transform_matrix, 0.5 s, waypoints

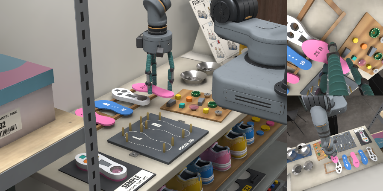R 516 -112 77, 0 -1 -100, -12 -99 1, 68. Camera -386 1154 740, 55 -73 -41, -80 -60 -2
matrix: 0.993 -0.120 0.001 0.516 -0.120 -0.993 -0.006 -0.112 0.001 0.006 -1.000 0.077; gripper: 0.068

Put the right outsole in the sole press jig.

matrix: 0.995 -0.102 -0.009 0.393 -0.102 -0.995 0.004 -0.005 -0.010 -0.003 -1.000 0.074; gripper: 0.063
